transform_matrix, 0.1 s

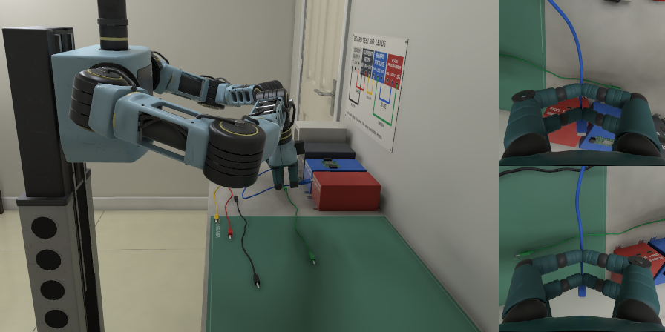R 462 -51 114, 24 12 -96, 17 97 17, 0, tips 19 -5 109, 19 6 109, -19 6 109, -19 -5 109. L 463 128 97, 18 -5 -98, -22 97 -9, 0, tips 19 5 109, 19 -6 109, -19 -6 108, -19 6 108. Base. Camera 279 -1026 509, 8 94 -33, 100 -7 3
right matrix: -0.956 0.167 0.241 0.462 0.201 0.972 0.124 -0.051 -0.214 0.167 -0.962 0.114; gripper: 0.000; thumb: 0.019 -0.005 0.109; index: 0.019 0.006 0.109; middle: -0.019 0.006 0.109; ring: -0.019 -0.005 0.109
left matrix: -0.958 -0.220 0.183 0.463 -0.233 0.971 -0.054 0.128 -0.166 -0.094 -0.982 0.097; gripper: 0.000; thumb: 0.019 0.005 0.109; index: 0.019 -0.006 0.109; middle: -0.019 -0.006 0.108; ring: -0.019 0.006 0.108
base: 0.000 0.000 0.000

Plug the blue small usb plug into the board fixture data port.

right matrix: -0.973 0.007 0.230 0.470 0.033 0.993 0.111 -0.050 -0.228 0.116 -0.967 0.114; thumb: 0.019 0.006 0.099; index: 0.019 -0.011 0.092; middle: -0.019 -0.011 0.092; ring: -0.019 0.012 0.092
left matrix: -0.995 -0.068 0.078 0.475 -0.071 0.997 -0.032 0.112 -0.076 -0.037 -0.996 0.072; thumb: 0.019 -0.009 0.096; index: 0.019 0.013 0.090; middle: -0.019 0.011 0.091; ring: -0.019 -0.011 0.091
